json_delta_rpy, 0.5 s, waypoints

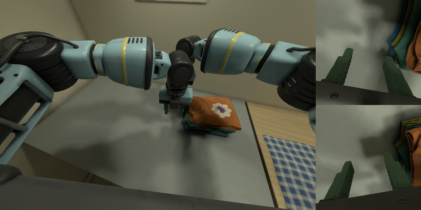R 606 -42 910, -2 9 -100, -8 -99 -9, 49. L 487 -31 905, 3 -4 -100, -8 -100 4, 50. Base. Head 6 49. Camera 207 8 1263, 66 7 -75, 10 -99 0

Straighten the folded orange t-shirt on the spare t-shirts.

{"right": {"position": {"x": 0.0, "y": -2.0, "z": 50.4}, "rotation": {"roll": -10.2, "pitch": 0.7, "yaw": -0.1}}, "left": {"position": {"x": -0.5, "y": -5.2, "z": 51.1}, "rotation": {"roll": -14.2, "pitch": 1.2, "yaw": -0.2}}}
